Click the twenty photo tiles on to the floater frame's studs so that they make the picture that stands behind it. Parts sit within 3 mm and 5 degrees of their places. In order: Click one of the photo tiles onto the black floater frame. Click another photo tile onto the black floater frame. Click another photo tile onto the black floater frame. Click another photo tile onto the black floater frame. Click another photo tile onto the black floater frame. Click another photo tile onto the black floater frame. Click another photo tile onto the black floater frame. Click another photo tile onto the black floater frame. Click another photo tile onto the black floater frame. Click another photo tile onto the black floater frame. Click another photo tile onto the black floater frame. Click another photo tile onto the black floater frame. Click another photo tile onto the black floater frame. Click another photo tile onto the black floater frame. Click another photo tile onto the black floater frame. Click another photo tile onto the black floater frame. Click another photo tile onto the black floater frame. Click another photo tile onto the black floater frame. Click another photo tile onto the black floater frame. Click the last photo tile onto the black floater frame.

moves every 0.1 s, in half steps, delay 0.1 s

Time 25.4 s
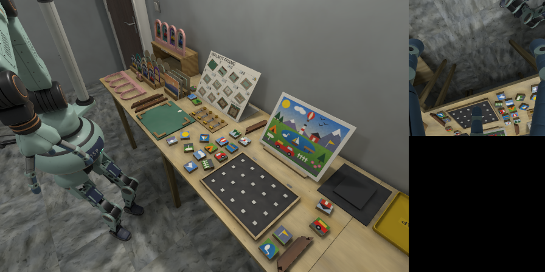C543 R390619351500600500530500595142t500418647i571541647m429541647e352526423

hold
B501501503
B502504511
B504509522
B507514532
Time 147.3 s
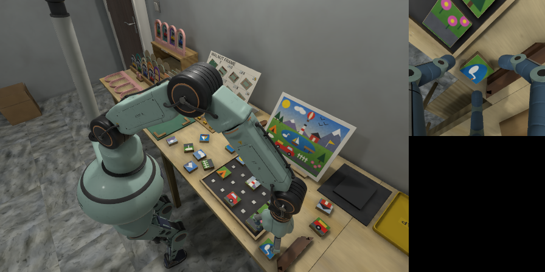C543 R548684324500600500577500437066t500459647i535520647m465521647e493565358

R496510480499528498500
R498504488499516498500
R500502496500508500500
hold
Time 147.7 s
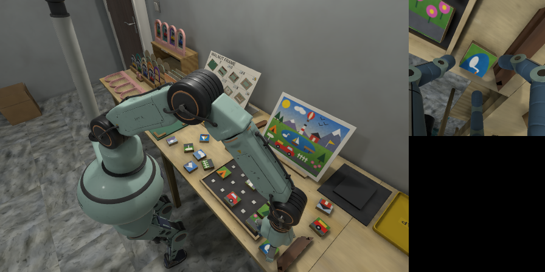C543 R548686319500600500560500420066t500459647i535520647m465521647e493567355

R500502500
hold
hold
R501516502t500501500i499499500m501499500
R501530502t500505499i495497499m506496499
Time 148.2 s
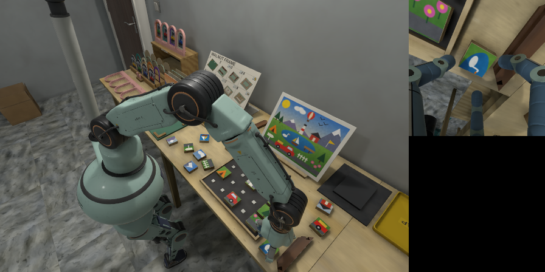C543 R548687319500600500560500420066t500459647i535520647m465521647e493567355

R503532501t500501500i499500500m501499500
R502524499t500501500i499500500
R500518500500502500500i501501500
R500512500
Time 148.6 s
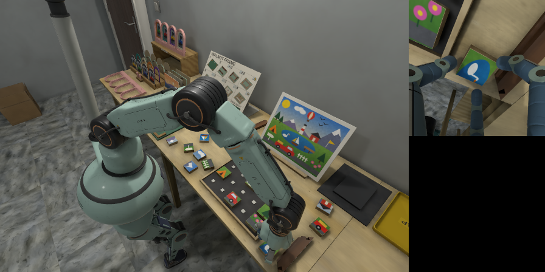C543 R548693319500600500560500420061t500461647i533519646m467519647e495571354

hold
hold
Rt500506500i495497500m506497500
Rt500512500i490494500m511494500
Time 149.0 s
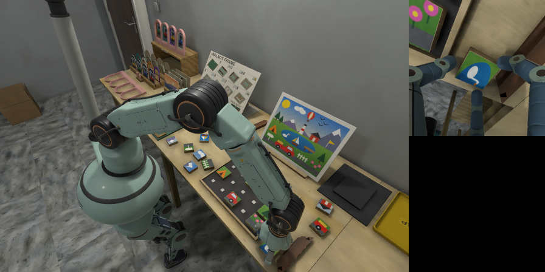C543 R548694319500600500559500419062t500461647i534520646m466519647e496572354

hold
Rt500503499i497498499m504498499
Rt500502498i494497497m506497497
Rt500502498i492496497m508496496
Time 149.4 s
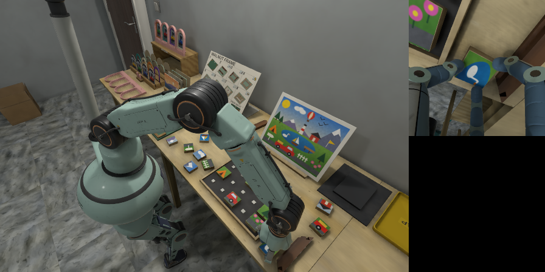C543 R548694319500600500559500419046t500472647i529516647m473515647e496572354

Rt500504498i491496497m509496496
Ri490496497m510496497
Rm510497497
hold
